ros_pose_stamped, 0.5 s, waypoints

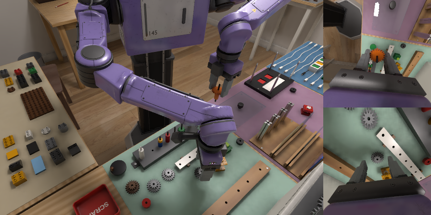R 584 -42 849, 0 0 -100, -96 28 0, 60. L 387 98 965, 0 0 -100, 95 33 0, 42. Base. Camera 829 -254 1404, -67 22 -71, 31 95 0
right_pose: {position: {x: 0.5842, y: -0.0419, z: 0.8495}, orientation: {x: 0.601, y: -0.799, z: 0.001, w: 0.001}}
right_gripper: {position: 0.0604}
left_pose: {position: {x: 0.3867, y: 0.0979, z: 0.9646}, orientation: {x: -0.581, y: -0.814, z: 0.002, w: 0.001}}
left_gripper: {position: 0.0424}
base: {forward: 0.0000, left: 0.0000, turn_left: 0.000}

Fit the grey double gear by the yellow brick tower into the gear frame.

right_pose: {position: {x: 0.5832, y: -0.0418, z: 0.8147}, orientation: {x: 0.601, y: -0.799, z: 0.001, w: -0.002}}
left_pose: {position: {x: 0.3867, y: 0.0975, z: 0.9646}, orientation: {x: -0.581, y: -0.814, z: 0.002, w: 0.001}}
left_gripper: {position: 0.0324}
